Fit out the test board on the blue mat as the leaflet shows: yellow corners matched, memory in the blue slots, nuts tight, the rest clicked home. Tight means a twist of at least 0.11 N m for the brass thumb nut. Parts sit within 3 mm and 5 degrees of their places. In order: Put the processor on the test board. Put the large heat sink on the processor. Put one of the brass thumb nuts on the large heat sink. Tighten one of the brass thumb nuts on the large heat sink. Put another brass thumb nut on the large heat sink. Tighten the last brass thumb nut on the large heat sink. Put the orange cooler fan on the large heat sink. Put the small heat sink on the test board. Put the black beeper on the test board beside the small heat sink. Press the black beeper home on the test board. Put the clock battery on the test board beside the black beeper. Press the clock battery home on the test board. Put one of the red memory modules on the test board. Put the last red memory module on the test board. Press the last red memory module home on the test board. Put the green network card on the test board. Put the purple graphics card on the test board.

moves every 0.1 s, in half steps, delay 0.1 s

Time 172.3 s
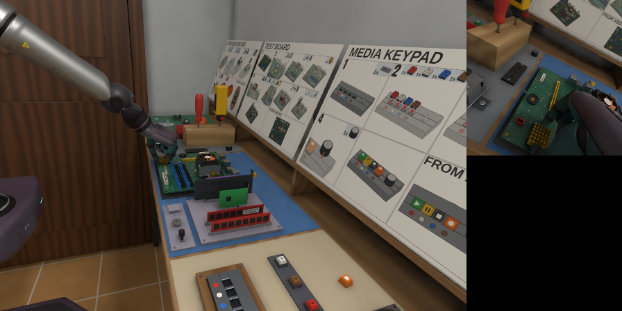C522 R450585444495597522595498532016t514525624i515567624m506545563r490543556l478542551e368482384

hold
Rt500497500i500501500m500500501r500500501l500500501
Ri500501500m500499505r500500503l500498504
R497498497i500502501m500498507r500499503l501497504
R499486496t501499501i500503501m500499507r500498506l500499503
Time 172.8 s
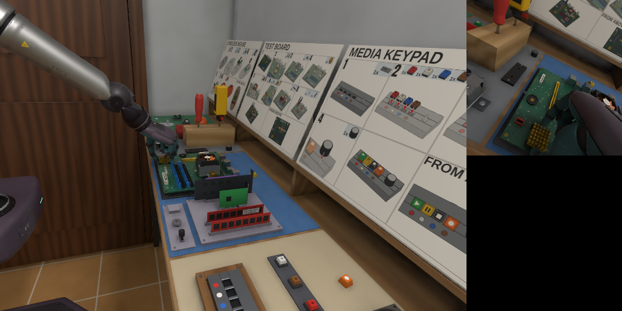C522 R450585444495597522595498532021t514521624i515571624m506544566r490543558l478541553e367482384

R500474492499502498500t501500501i500501501m500500507r500498508l501499506
R506470471498510492500i500501500r500499503l500500503
R513476448494518487500r500500502
R516484430493524483500t500501500i500499500r500500501l500500502
R519490427492526482500r500500502l501500502
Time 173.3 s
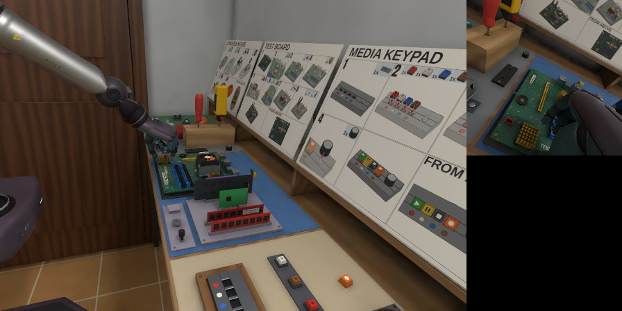C522 R451581439500598520596494526023t515521625i515573625m506543574r490540564l478539558e364482381

R519494427492526482500
R521496426492526482500t500502500i500498500
R525496412492528482500
R530496394494534481500t500502500i500498500
R535494380495540483500
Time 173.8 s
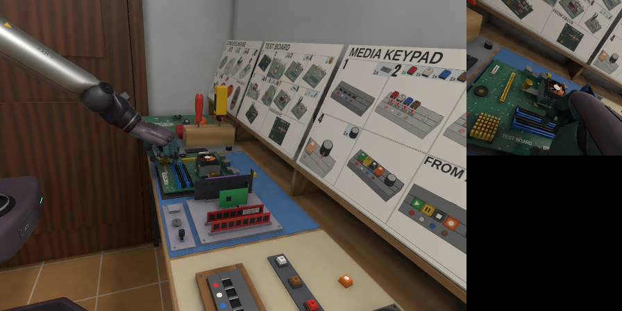C522 R456580423516598513598483509020t515522625i515571626m506543574r490540566l479539560e359482377

R539496370496544489500t500502500i500498500
R540496368498544492500t500504499i500496499m500500499
R541496365499544498500t500501500i500498500m500501500
R540496368499542503500t500503499i500497499
R542496367500542506500t499500500i499500500m500500501
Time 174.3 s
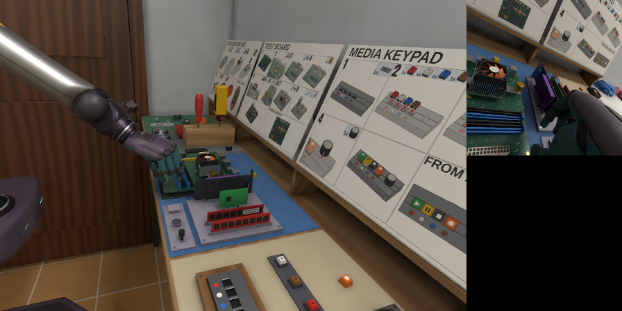C522 R465579396525597505595476479016t515525624i515568625m506544574r490540566l479539560e358482376

R544496367498542513500t500503499i500497499m499500500
R544496367497542518500t500499501i500501501
R543496371496542522500t500503500i500497500
R541496378497540524500t500499501i500501501
R533504404498532521500t500501500i500499500m501500500e569510533
